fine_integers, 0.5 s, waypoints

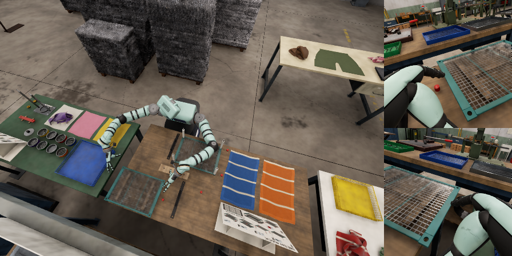R 726 -320 898, 2 57 -82, 100 -3 0, 81, tips 13 -31 89, 19 100 99, 4 124 89. L 740 111 909, -2 -58 -82, -100 3 0, 81, tips 13 31 89, 19 -101 99, 4 -129 85. Base. Camera 983 350 2125, -52 -12 -85, -27 96 2
72645,-31970,89796,-19030,-18454,-5985,8060,1260,-3096,8908,1905,9962,9939,357,12436,8943,73981,11138,90883,18424,-18926,5827,8060,1315,3125,8932,1941,-10067,9882,366,-12894,8546,0,0,0

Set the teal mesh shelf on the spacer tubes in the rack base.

76918,-31708,88134,-19387,-18243,-6264,8060,1249,-3146,8913,1912,10148,9892,357,12853,8662,78292,10620,88632,18727,-18773,6088,8060,1326,3110,8940,1943,-10161,9862,367,-12899,8539,4,-5,0
